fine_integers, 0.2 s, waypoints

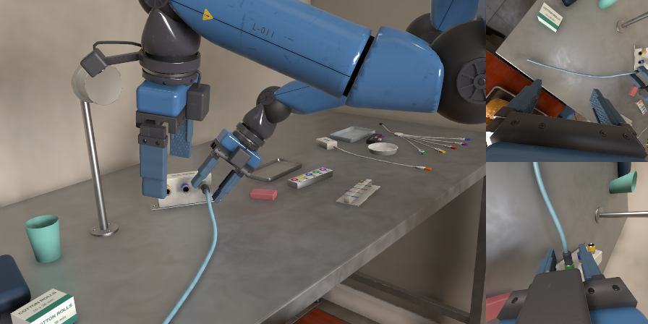R 641 -244 52, 63 26 -73, 67 29 68, 46. L 586 126 229, 17 -18 -97, -3 -98 17, 94. Camera 371 716 434, 19 -93 -31, -98 -18 -6
64084,-24432,5188,14310,21650,8465,4641,58596,12578,22888,29528,-225,2635,9400

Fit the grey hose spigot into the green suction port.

63971,-24523,5251,14304,21657,8469,4641,58617,12505,22886,29529,-234,2636,9400
